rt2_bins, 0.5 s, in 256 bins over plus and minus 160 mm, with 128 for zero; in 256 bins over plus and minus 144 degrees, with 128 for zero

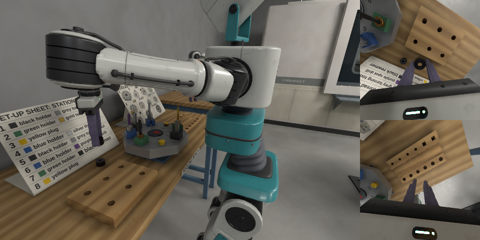R 361 -361 193, 0 0 -100, -58 -81 0, 24. L 474 285 171, 0 0 -100, -59 80 0, 37. Base. Camera -45 691 472, 40 -85 -35, -90 -43 2

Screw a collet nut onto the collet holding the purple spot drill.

0 128 128 128 128 128 128 207 141 39 172 128 128 157 254 128 128 128
